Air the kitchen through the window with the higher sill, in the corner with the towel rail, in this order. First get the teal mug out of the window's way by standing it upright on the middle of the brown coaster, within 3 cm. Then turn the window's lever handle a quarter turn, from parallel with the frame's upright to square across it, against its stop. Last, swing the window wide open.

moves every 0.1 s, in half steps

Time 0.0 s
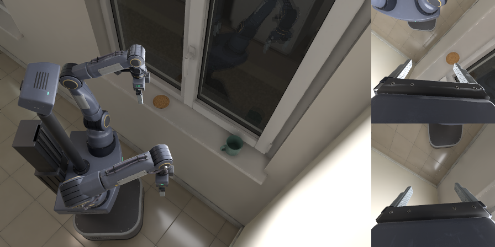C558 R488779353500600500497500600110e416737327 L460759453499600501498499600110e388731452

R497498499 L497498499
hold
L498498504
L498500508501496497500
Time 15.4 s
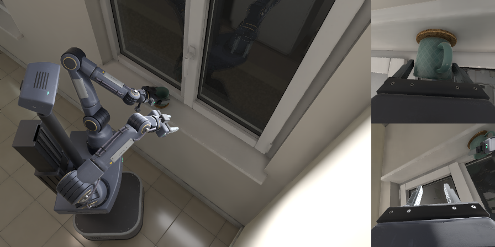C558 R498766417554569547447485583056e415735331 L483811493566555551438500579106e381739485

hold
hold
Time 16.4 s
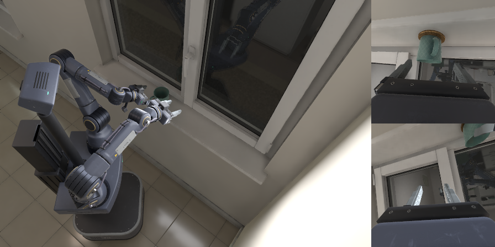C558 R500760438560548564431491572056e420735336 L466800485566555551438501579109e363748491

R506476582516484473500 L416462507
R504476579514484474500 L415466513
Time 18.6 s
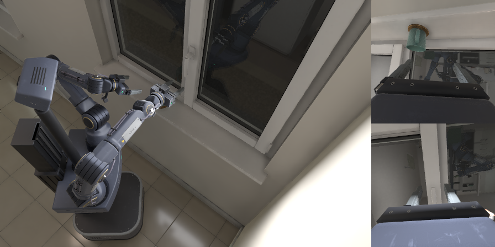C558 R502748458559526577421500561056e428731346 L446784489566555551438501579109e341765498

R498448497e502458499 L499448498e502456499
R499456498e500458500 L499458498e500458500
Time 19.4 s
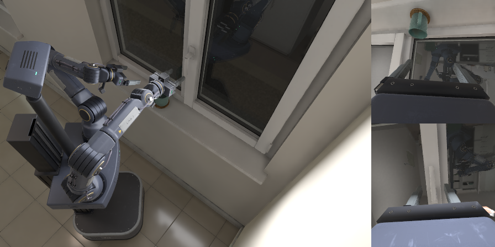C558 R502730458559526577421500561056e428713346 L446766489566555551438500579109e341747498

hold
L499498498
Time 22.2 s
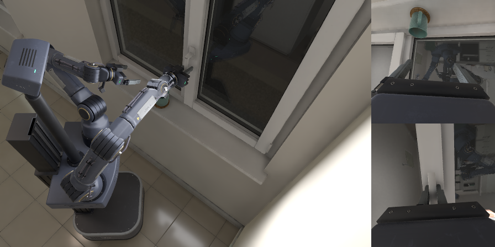C558 R516736475559526577420501561016e441718363 L446766489566555551438501579109e341745498

R518496484481500474500
R525494476474500464500
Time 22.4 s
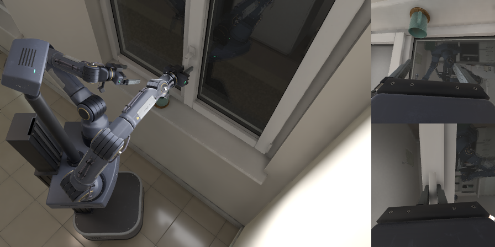C558 R516736475559526576420508560018e441718363 L445766489566555551438501579109e341745498

R534492471468502459500
R541490464467504457500
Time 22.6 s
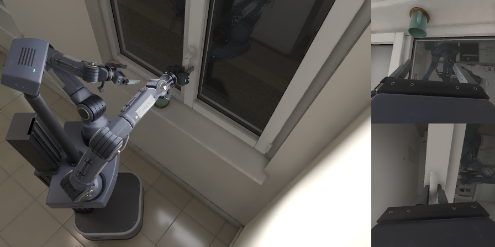C558 R517736474562526574421522558019e440718364 L445766489566555551438501579109e341745498

R544486462467504457500
R546482460466504455500
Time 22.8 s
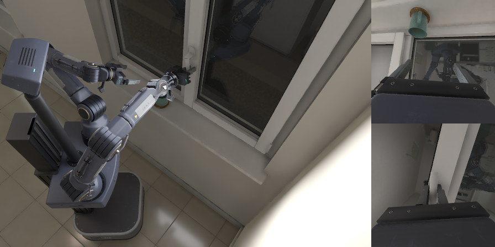C558 R519735473565525572425536555019e440718364 L445766489566555551438501579109e341745498

R544478462469504456500
R542474465470504458500
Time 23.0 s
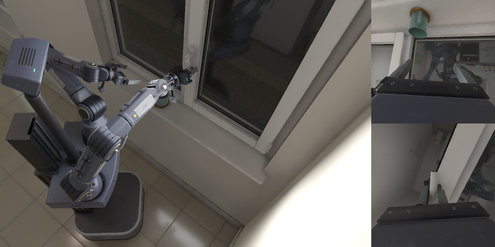C558 R522734471568523570430549552019e439717364 L445766489566555551438501579109e341745498

R540470466470504458500
R539466465470504458500
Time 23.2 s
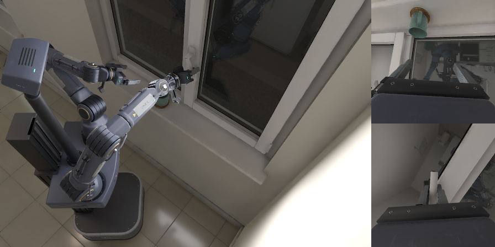C558 R524733469570521568436561547019e438717365 L445766489566555551438501579109e341745498

R537464466470504458500
R536460467470504458500
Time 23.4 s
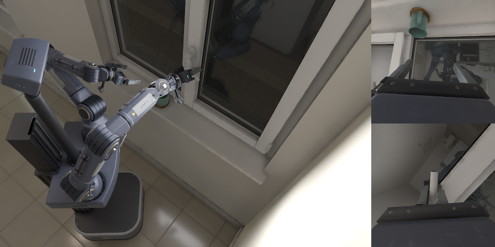C558 R526731468572519566444572541019e437717365 L445766489566555551438501579109e341745498

R532458469471504459500
R532454472472502456500
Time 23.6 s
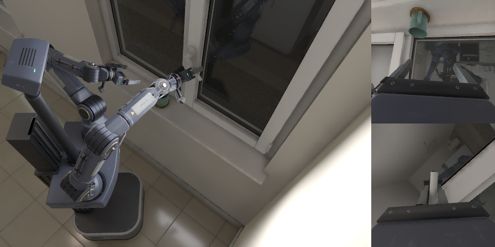C558 R527730467574517565452581534019e436716366 L445766489566555551438501579109e341745498

R529452474472502456500
R527450475473502458500
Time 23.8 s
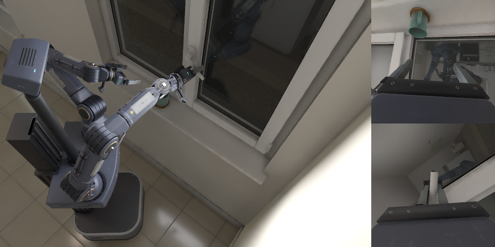C558 R529727466576514564462588527019e435716367 L445766489566555551438501579109e341745498

R523446477473504458500
R522444479472504456500e494500506
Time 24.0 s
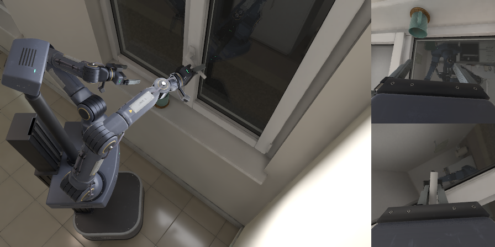C558 R530725465578511562472594519019e435716367 L445766489566555551438501579109e341745498

R517444482473502458500e494500506
R513444484473502458500e493498507
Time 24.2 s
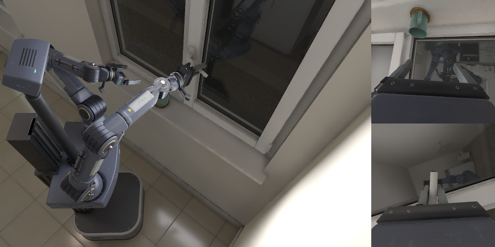C558 R531722464578507562482598510019e434716368 L446766489566555551438500579109e341745498

R512440485473502455500
R508440487473500455500
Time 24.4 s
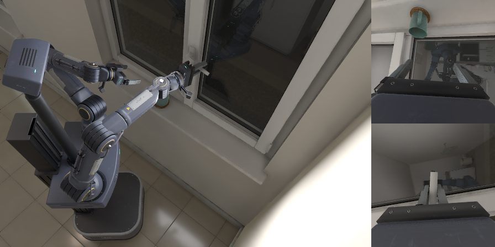C558 R531720464579504561494600502019e433715369 L446766489566555551438500579109e341745498

R506440491474500457500
R503440493475500459500
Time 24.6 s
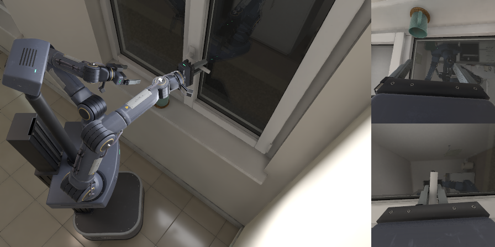C558 R532717463579500561504600494019e432715369 L446766489566555551438500579109e341745498

R501446494479500464500
R499450496483500470500
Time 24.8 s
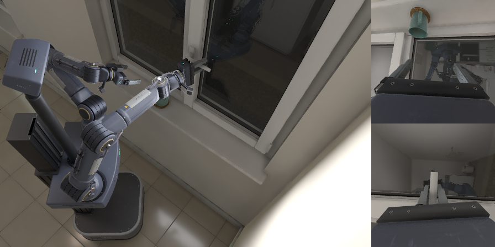C558 R532716463579499561511599489019e432715369 L446766489566555551438500579109e341745498

R499454496489500476500
hold
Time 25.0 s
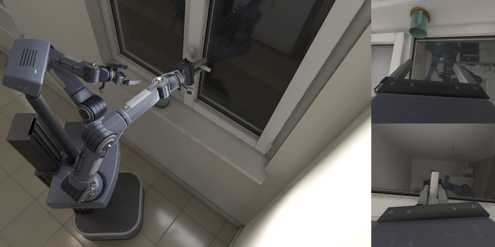C558 R531716464579498561513598487020e433715369 L446766489566555551438500579109e341745498

hold
hold
R501460494500500488500
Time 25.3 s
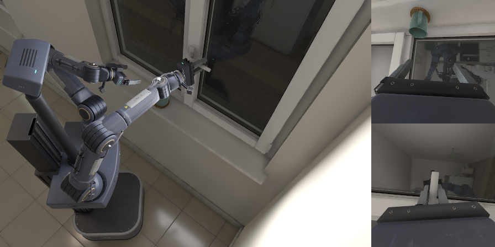C558 R531716464579498561513598487020e433715369 L446766489566555551438500579109e341745498

R503466493504500495500
R503474493509500503500
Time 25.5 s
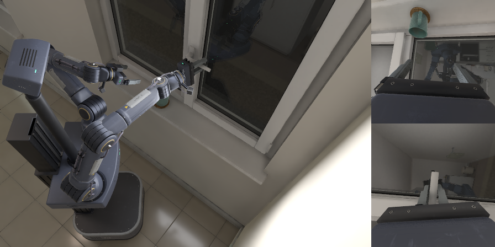C558 R532716463579498561511599489019e433715369 L446766489566555551438500579109e341745498

R502482492514502510500
R500488488514500510500
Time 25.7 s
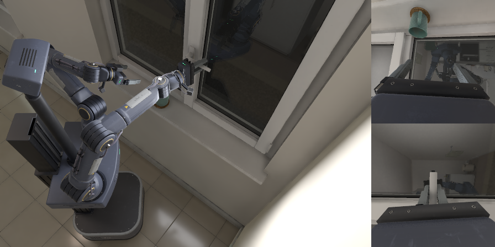C558 R532716463579500561505600494018e432715369 L446766489566555551438501579109e341745498

R495492482510498508500
R483494463504494502500
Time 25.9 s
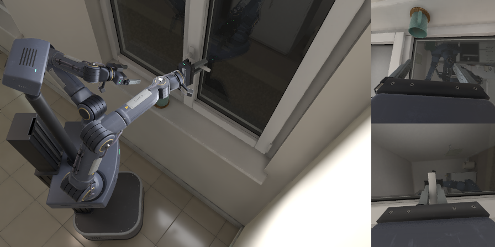C558 R531716463579501562500600499016e432715368 L446766489566555551438501579109e341745498

R472494442502490499500
R462494420502486499500
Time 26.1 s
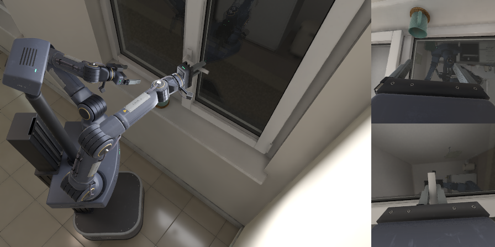C558 R528716458576501566500600499016e432713360 L446766489566555551438501579109e341745498

R460494406502486499500
R464494402502488499500
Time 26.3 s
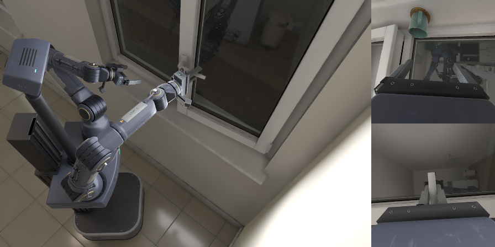C558 R524716450571500571500600499016e432713347 L446766489566555551438500579109e341745498

R469494401501488497500
R474494402499486498500
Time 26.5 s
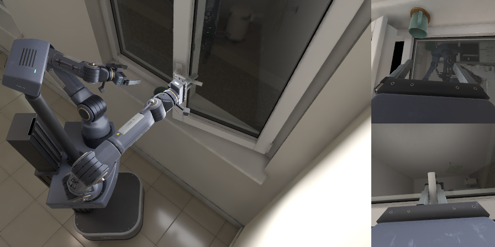C558 R520716440566500575500600500016e432714335 L446766489566555551438501579109e341745498

R480494403499486498500
R486494402499486498500e468514423
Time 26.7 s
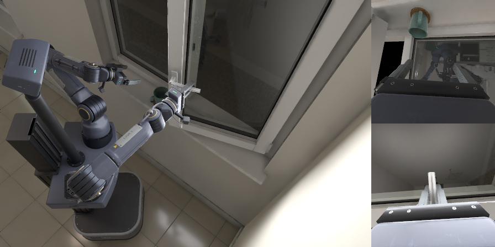C558 R517716431561501579500600499016e430716325 L446766489566555551438501579109e341745498

R489492395502486499500e457510438
R494492392506486498500e458510446
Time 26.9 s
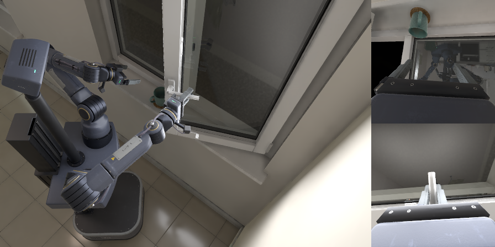C558 R515716421556501583500600499016e426718318 L446766489566555551438501579109e341745498

R499490388511486498500e466514448
R504490390518486498500e480520451
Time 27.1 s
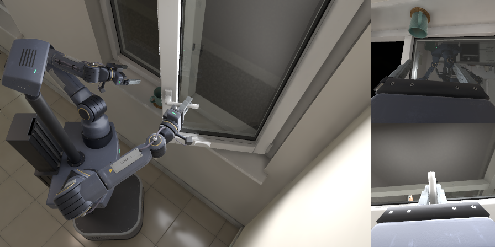C558 R514716409550498587501600502016e421719312 L446766489566555551438501579109e341745498

R509488394526484500500
R516486396530482502500
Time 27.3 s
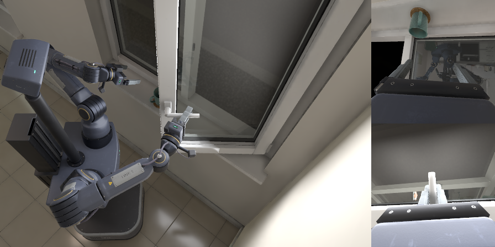C558 R514715398545491589500600510017e420721307 L446766489566555551438501579109e341745498

R520486396531482504500
R526486394532482505500e535550451
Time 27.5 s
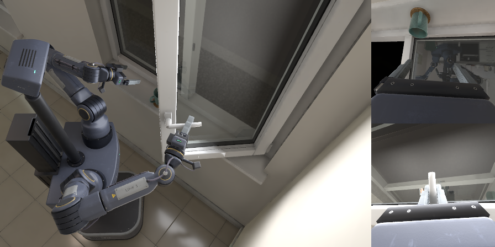C558 R515715388538483591498598520017e421725303 L446766489566555551438500579109e341745498

R533486397532482508500e543556453
R539486398533480510500
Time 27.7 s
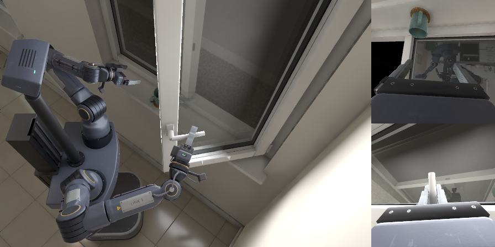C558 R518714377533475591493596529017e425730298 L445766489566555551438500579109e341745498

R544486399532480512500 L500500500
R548484402530480514500
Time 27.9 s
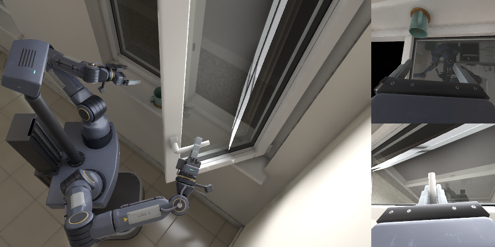C558 R522713366528467590486592537017e430736295 L445766488566555551438500579109e341745498

R551484407530480514500
R556484411529480515500
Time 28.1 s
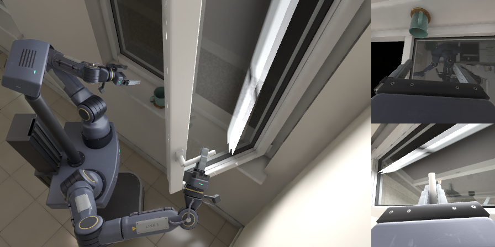C558 R527713356523461589478587544017e436741294 L446766488566555551438500579109e341745498

R561484415528480517500
R561486422525482517500e584570519
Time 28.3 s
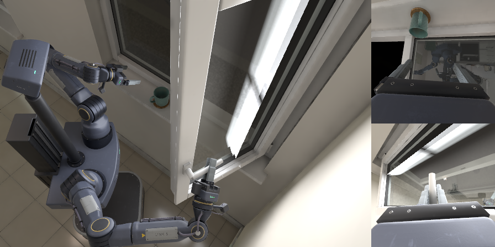C558 R533713347519455587469582549017e444748294 L446766488566555551438500579109e341745498

R559486433523482516500
R551486447520486513500
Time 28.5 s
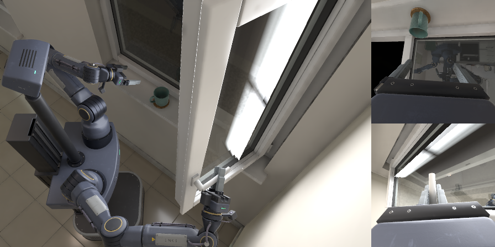C558 R539712339516451586460576551017e453755298 L446766488566555551438500579109e341745498

R538488463517490511500
R523490480512496507500
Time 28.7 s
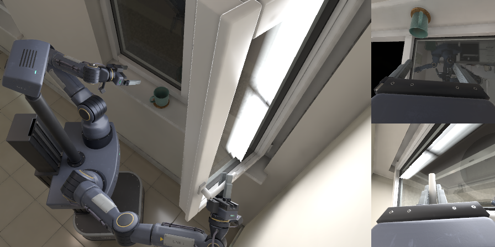C558 R544712334515448584454572552017e461760303 L446766488566555551438500579109e341745498

hold
hold
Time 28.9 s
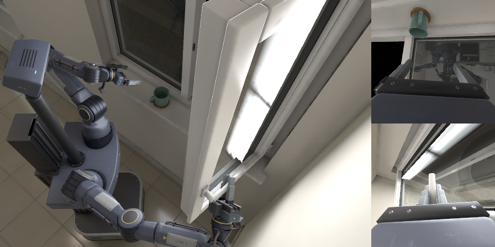C558 R545712333514447584452571553016e463761305 L446766488566555551438500579109e341745498

hold
hold
R501492502506502498529
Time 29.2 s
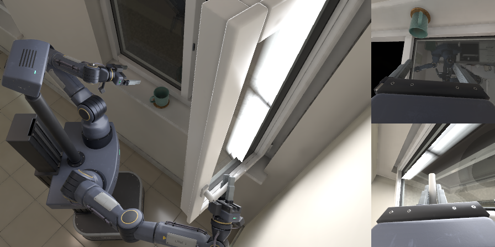C558 R544712333515447584453570553016e463761305 L446766488566555551438500579109e341745498

hold
hold
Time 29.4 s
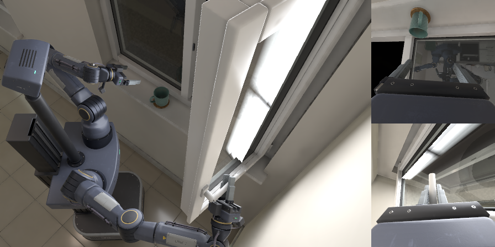C558 R545711333515446583453570554025e463761305 L446766488566555551438500579109e341745498

hold
R500498500502500499500
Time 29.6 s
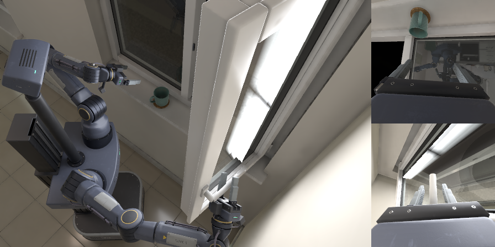C558 R545711334515445582453570554045e463761305 L446766489566555551438500579109e341745498

hold
R496502491500504500500
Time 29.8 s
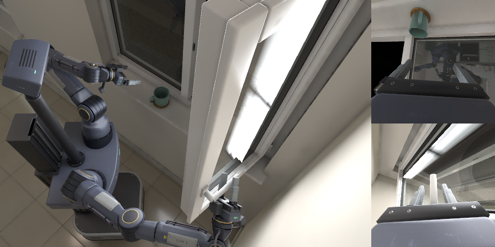C558 R545711334515445582453570555045e463761306 L446766488566555551438500579109e341745498

R490512471500512500500
R482522447500522500500
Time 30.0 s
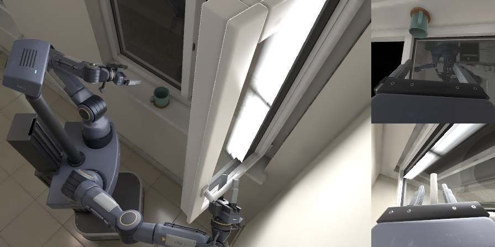C558 R545712331518445582455569556045e460761302 L446766489566555551438500579109e341745498

R478530433500528500500
R476530423500534500500
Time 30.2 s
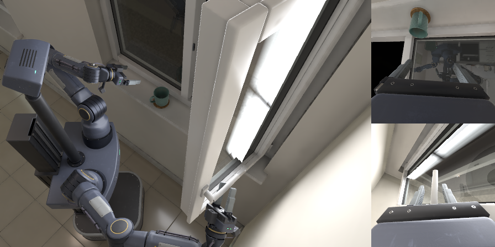C558 R543715324526445580461569561045e452759294 L446766488566555551438500579109e341745498

R475524418500536500500e418488441
R474518417500536500500e421488452
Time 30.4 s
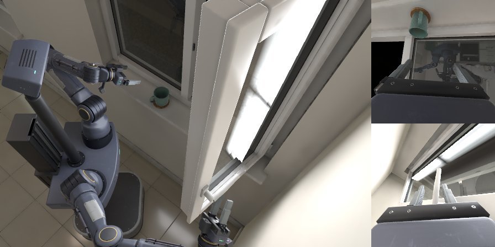C558 R541718316536445575469569565045e443757288 L446766488566555551438500579109e341745498

R474516417500536500500e423488459
R477514429497532499500
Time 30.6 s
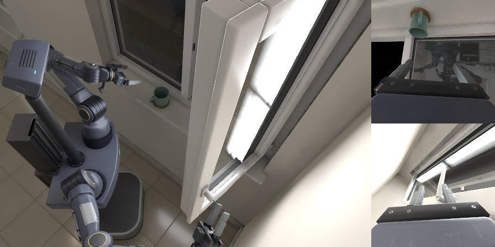C558 R538720307545445570478569569045e435756284 L446766488566555551438500579109e341745498

R483512444497526499500
R487506465500516500500
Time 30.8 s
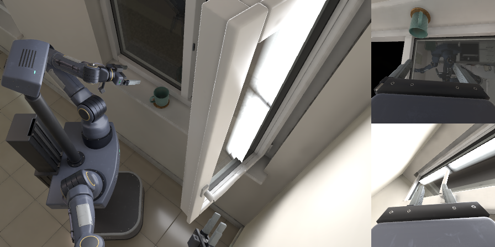C558 R536722300552446566485570570045e430755282 L446766488566555551438500579109e341745498

R493502486
hold
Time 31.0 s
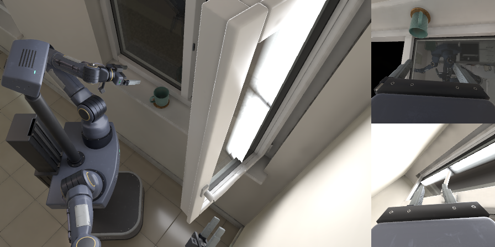C558 R536722298554445564487570571045e428754281 L446766488566555551438500579109e341745498

hold
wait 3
R499496506
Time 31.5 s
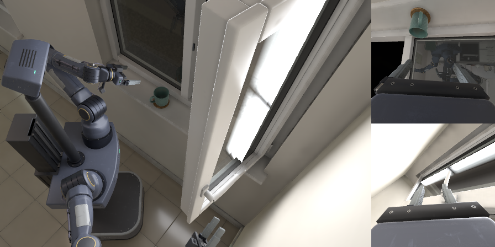C558 R536722298554445564487570571045e429754281 L446766488566555551438500579109e341745498

R497496507
hold
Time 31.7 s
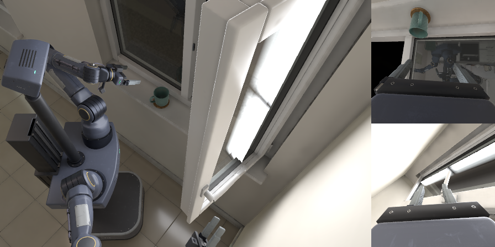C558 R536722299554445564487569571045e429754281 L446766488566555551438500579109e341745498

hold
hold
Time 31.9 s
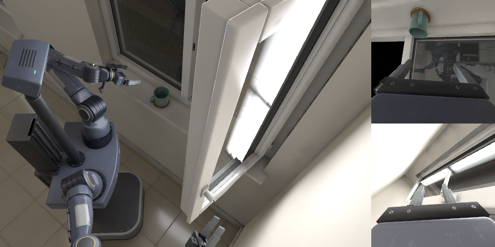C558 R536722299554445564487569571045e428754281 L446766488566555551438500579109e341745498

hold
hold
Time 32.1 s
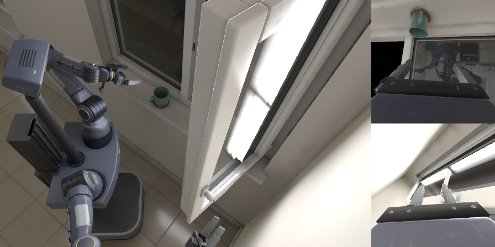C558 R536722299554445564487569571045e428754281 L446766488566555551438500579109e341745498

hold
hold
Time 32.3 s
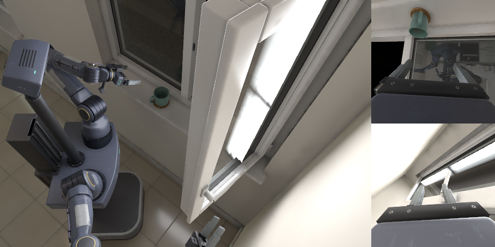C558 R536722299554445564487569571045e428754281 L446766488566555551438500579109e341745498

hold
hold
